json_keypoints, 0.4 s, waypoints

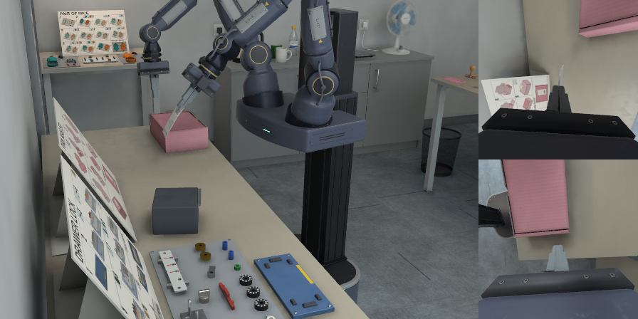R 443 -297 142, 3 20 -98, 99 -17 0, 0. L 515 87 202, 61 -18 -77, -74 23 -63, 0. Base. Camera 1228 1613 659, -48 -80 -35, -86 51 1
{"right": {"points": [438.9, -321.1, 259.5, 433.0, -295.1, 142.0, 452.7, -298.5, 142.0]}, "left": {"points": [441.7, 108.9, 295.0, 507.1, 89.6, 195.7, 522.0, 84.9, 208.5]}, "base": [0.0, 0.0, 0.000]}

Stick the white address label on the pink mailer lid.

{"right": {"points": [438.8, -320.4, 259.7, 432.9, -294.8, 142.2, 452.6, -298.3, 142.2]}, "left": {"points": [399.4, 18.9, 291.6, 469.1, 1.2, 195.1, 483.6, -2.7, 208.3]}, "base": [-0.2, -0.4, 0.000]}
